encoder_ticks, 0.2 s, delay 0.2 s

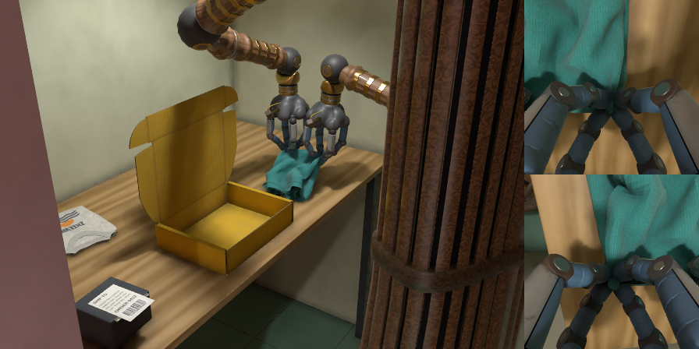R joints 22 -3 -43 105 -1 -98 37, 512 -58 97, 9 5 -100, 95 -29 7, 10, tips 0 -14 174, 15 -1 175, 0 15 175, -10 -1 172. L joints 21 61 -109 81 64 -69 -38, 618 0 96, -3 -2 -100, 29 96 -2, 10, tips 0 15 175, 13 -1 173, 1 -14 174, -12 0 173. Torso joints 595. Base. Camera -875 864 829, 80 -41 -43, -46 -89 -1
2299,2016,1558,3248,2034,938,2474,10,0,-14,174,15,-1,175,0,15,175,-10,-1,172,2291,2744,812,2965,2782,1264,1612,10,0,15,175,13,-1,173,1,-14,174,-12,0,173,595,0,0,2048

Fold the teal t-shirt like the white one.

2288,2008,1551,3291,2028,913,2490,0,0,1,164,-12,0,156,0,-11,156,11,0,157,2327,2763,805,3032,2766,1239,1642,0,0,-1,164,-11,0,156,0,11,157,12,0,156,595,0,0,2048
